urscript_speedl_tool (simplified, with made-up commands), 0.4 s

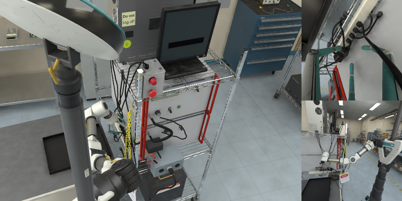R -89 1458 1308, 46 86 23, 76 -51 40, 76, tips 0 -45 200, 38 22 200, -38 22 199. Base. Camera 1608, 4 67 74, 100 -6 0

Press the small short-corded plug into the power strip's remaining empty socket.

speedl(in_tool([0.001, -0.012, 0.023, -0.10, -0.06, -0.02]), a=5)
rq_move(133)
set_thumb([0.000, -0.006, -0.001])
set_index([0.008, 0.005, 0.000])
set_middle([-0.004, 0.002, 0.000])
set_base([0.000, 0.000, 0.000])
